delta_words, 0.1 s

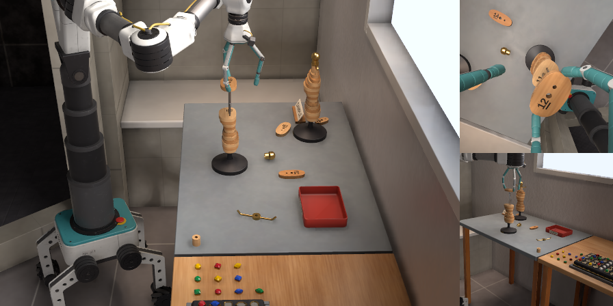R 22 967 1911, -1 100 0, -100 -1 0, 95, tips 0 -60 200, 44 24 199, -44 25 199. Base. Camera 1285, 0 54 84, 100 0 0

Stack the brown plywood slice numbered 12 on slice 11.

R right 1 down 3 close 15t500500500i475498497m525497497 B500500500
